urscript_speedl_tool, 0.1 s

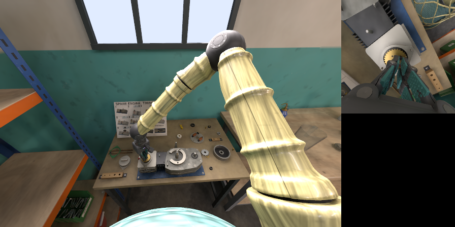R -172 648 404, -6 100 5, -74 -1 -68, 7. Camera 1575, 0 61 79, 100 0 0

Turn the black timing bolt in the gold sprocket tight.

speedl(in_tool([0.001, -0.038, -0.004, 0.14, 0.01, 1.96]), a=5)
rq_move(255)
